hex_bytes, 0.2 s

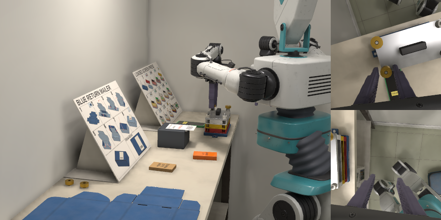R 437 413 1975, 0 100 0, 95 0 -30, 54. L 230 457 2127, 0 100 0, -36 0 -93, 35. Base. Camera 561, 0 22 97, 100 -1 0

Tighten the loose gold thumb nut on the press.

80080080080080080093A8017FE8097FE806290B9A800800800
